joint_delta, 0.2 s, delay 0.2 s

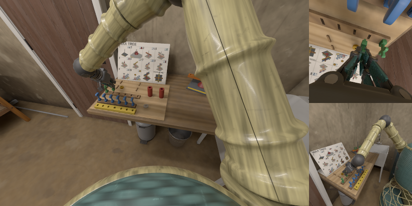R joints 138 -12 51 94 -79 -58 109, 738 246 94, 61 -16 -77, 25 97 -1, 7. Torso joints 464. Base. Camera 132 -4 477, 72 -4 -69, -6 -100 0

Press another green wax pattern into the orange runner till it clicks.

R541577480575494504507493 B500500500
